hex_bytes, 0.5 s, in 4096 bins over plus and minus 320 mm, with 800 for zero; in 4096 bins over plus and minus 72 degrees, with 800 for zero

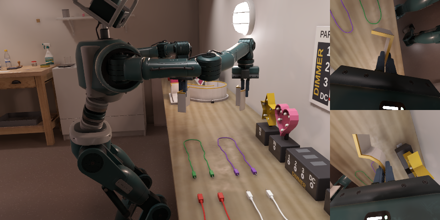R 339 302 1208, 1 100 0, 96 -1 -28, 5. L 69 302 1252, 0 100 1, -89 -1 45, 5. Base. Camera 494, -1 28 96, 100 5 0

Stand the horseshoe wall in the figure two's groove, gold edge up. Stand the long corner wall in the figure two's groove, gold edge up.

800800800800800800F02800800800800800800F028F095387E
